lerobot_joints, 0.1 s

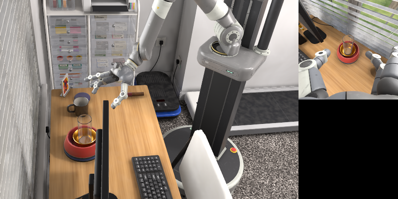R joints 45 38 6 124 131 44 -92, 615 -312 254, 81 -14 -57, -17 -98 0, 109, tips 0 -67 176, 30 125 157, 0 65 178, -30 125 157. Torso joints 830. Camera 1618 500 1310, -67 -39 -63, -56 82 9
{"j1.pos": 44.8, "j2.pos": 37.8, "j3.pos": 5.9, "j4.pos": 124.1, "j5.pos": 130.9, "j6.pos": 44.1, "j7.pos": -91.5, "grip.pos": 72, "thumb_x.pos": 0.0, "thumb_y.pos": -67.3, "thumb_z.pos": 175.6, "index_x.pos": 30.3, "index_y.pos": 124.6, "index_z.pos": 157.1, "middle_x.pos": 0.0, "middle_y.pos": 65.1, "middle_z.pos": 178.2, "ring_x.pos": -30.3, "ring_y.pos": 124.7, "ring_z.pos": 157.0, "t1.pos": 829.9}

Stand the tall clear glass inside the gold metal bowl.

{"done": true}
